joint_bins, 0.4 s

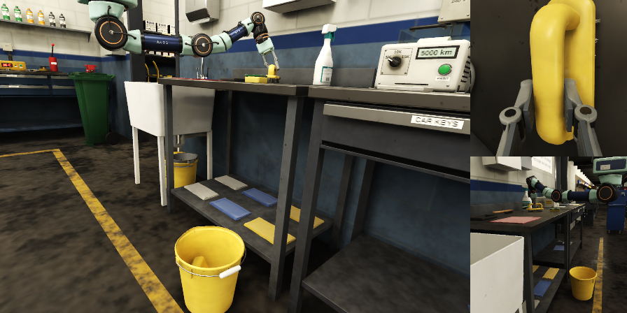R joints -73 83 39 -23 -104 -60, 287 640 970, 45 15 -88, -73 -52 -45, 24. Torso joints 13. Base. Camera 1139 -355 905, -71 64 -28, 66 75 5

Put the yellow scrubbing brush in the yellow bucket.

133 141 118 127 120 128 1 128 128 128 128
